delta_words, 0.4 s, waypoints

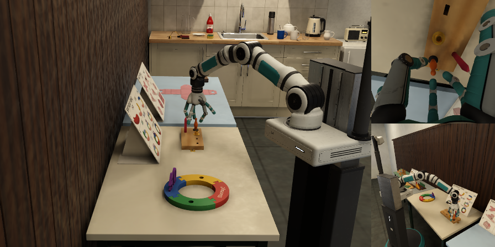R 72 773 2221, 0 100 0, -78 0 63, 46, tips 0 -31 147, 113 -37 129, 18 25 147, -18 25 147, -112 -37 129. Base. Camera 1661, 1 34 94, 100 -2 0

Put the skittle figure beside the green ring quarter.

R down 28 away 1 close 14t500507500i501500501m496495500r504495500l500500500
